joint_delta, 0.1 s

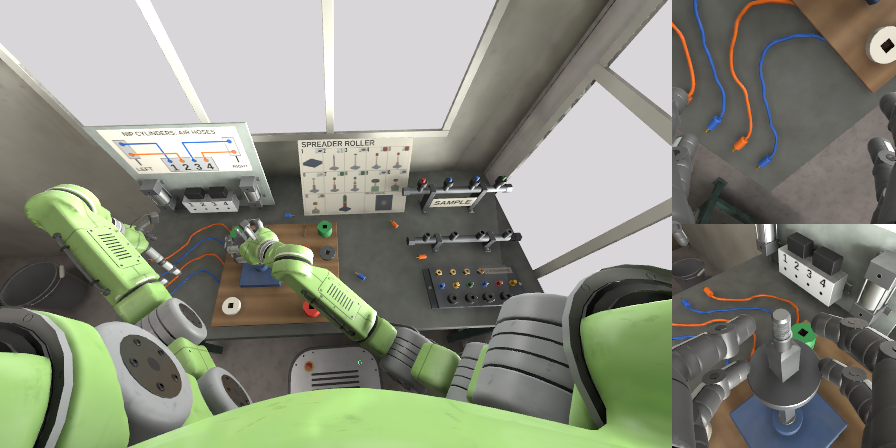R joints -51 -11 28 96 14 -60 108, 447 241 247, 58 66 -47, 75 -66 0, 37, tips 19 -27 147, 18 27 147, -18 33 147, -18 -34 147. L joints 42 -12 75 51 122 150 119, 406 471 222, 4 -5 -100, -75 -66 0, 126, tips 18 74 147, 18 -74 147, -18 -74 147, -18 74 147. Torso joints 808. Base. Camera 101 -2 840, 53 -4 -85, -7 -100 0

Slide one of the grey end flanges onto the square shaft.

R499501460466471588478501t500500500i500500500m500458483r500543483 B500500500
